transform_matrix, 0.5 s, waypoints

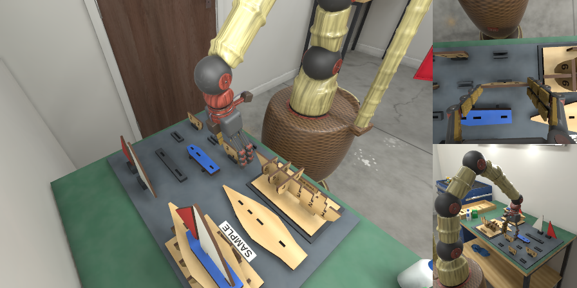R 474 88 851, -21 -2 -98, -11 99 0, 106. Base. Camera 765 501 1361, -36 -63 -69, -85 52 -4
matrix: -0.971 -0.108 -0.214 0.474 -0.105 0.994 -0.024 0.088 0.215 -0.001 -0.977 0.851; gripper: 0.106
base: 0.000 0.000 0.000

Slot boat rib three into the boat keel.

matrix: -0.970 -0.116 -0.215 0.475 -0.113 0.993 -0.027 0.079 0.217 -0.002 -0.976 0.870; gripper: 0.096
